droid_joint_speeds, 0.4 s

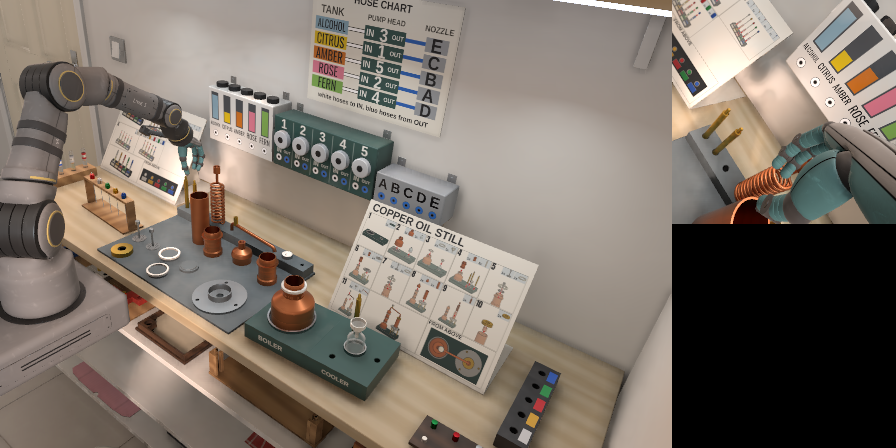R joints -38 32 -25 90 19 24 -7, 581 187 989, 0 -1 -100, 97 23 0, 28, tips 13 19 105, 20 59 105, 6 59 106. Torso joints 571. Base. Camera -276 -867 1590, 73 48 -49, 59 -81 9

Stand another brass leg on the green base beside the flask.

[0.18, 0.87, 0.14, -1.15, 0.05, 0.26, 0.05, 0.65, 0.000, 0.000, 0.000, 0.000, 0.000, 0.000, 0.000, 0.000, 0.000, 0.000, 0.000, 0.000, 0.000]
